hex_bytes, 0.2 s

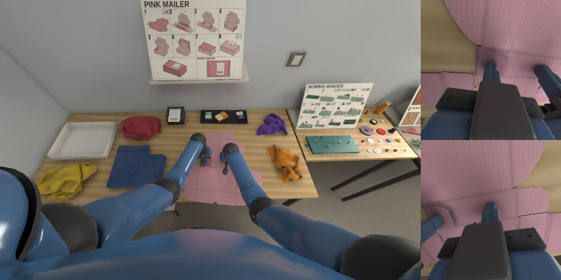R 101 901 442, 2 98 21, 100 0 -9, 0. L -30 898 448, 14 99 -1, 99 -14 -9, 0. Base. Camera 918, 0 83 55, 100 0 0

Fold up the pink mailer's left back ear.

7FA8777788946DB820FCA7FD7F5839800800800FF0800803803
